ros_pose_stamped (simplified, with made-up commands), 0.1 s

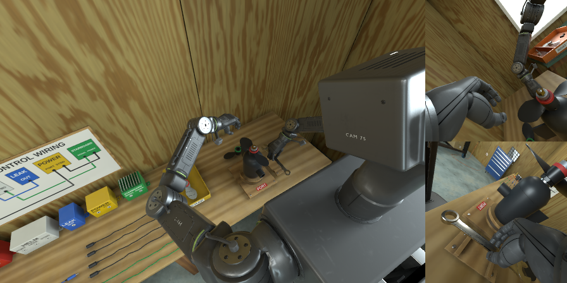R 466 -255 62, 0 1 -100, 2 100 1, 13, tips 13 27 104, 20 52 106, 6 53 105, -8 36 47, -19 35 43. L 545 -62 321, 6 -37 -93, -17 91 -37, 21, tips 12 -22 105, 18 -56 105, 3 -56 105, -11 -56 102, -23 -58 91. Base. Camera 32 244 976, 60 -23 -77, -47 -88 -10
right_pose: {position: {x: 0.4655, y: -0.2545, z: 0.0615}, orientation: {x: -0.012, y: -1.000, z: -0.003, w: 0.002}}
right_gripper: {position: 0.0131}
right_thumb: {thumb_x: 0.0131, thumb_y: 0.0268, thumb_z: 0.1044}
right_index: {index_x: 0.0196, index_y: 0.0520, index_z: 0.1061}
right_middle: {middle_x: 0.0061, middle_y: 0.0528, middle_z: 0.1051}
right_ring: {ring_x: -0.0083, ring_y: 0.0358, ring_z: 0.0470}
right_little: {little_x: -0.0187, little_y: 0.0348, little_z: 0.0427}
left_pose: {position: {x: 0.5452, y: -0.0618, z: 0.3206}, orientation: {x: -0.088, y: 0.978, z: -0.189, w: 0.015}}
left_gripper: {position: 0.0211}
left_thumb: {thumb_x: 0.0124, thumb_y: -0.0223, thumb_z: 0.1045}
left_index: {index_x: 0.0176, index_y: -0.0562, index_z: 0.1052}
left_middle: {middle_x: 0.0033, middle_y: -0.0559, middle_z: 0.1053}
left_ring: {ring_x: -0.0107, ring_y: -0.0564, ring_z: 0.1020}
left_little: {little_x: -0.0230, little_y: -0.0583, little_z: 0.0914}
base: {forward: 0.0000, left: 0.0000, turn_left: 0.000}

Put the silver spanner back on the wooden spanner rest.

right_pose: {position: {x: 0.4646, y: -0.2531, z: 0.0315}, orientation: {x: -0.012, y: -1.000, z: -0.001, w: 0.000}}
right_gripper: {position: 0.0000}
right_thumb: {thumb_x: 0.0141, thumb_y: 0.0408, thumb_z: 0.0994}
right_index: {index_x: 0.0182, index_y: 0.0437, index_z: 0.1037}
right_middle: {middle_x: 0.0050, middle_y: 0.0463, middle_z: 0.1020}
right_ring: {ring_x: -0.0084, ring_y: 0.0359, ring_z: 0.0466}
right_little: {little_x: -0.0184, little_y: 0.0348, little_z: 0.0426}
left_pose: {position: {x: 0.5452, y: -0.0619, z: 0.3206}, orientation: {x: -0.088, y: 0.978, z: -0.189, w: 0.015}}
left_gripper: {position: 0.0206}
left_thumb: {thumb_x: 0.0126, thumb_y: -0.0221, thumb_z: 0.1040}
left_index: {index_x: 0.0182, index_y: -0.0560, index_z: 0.1053}
left_middle: {middle_x: 0.0032, middle_y: -0.0561, middle_z: 0.1049}
left_ring: {ring_x: -0.0109, ring_y: -0.0565, ring_z: 0.1022}
left_little: {little_x: -0.0230, little_y: -0.0582, little_z: 0.0914}
base: {forward: 0.0000, left: 0.0001, turn_left: 0.000}
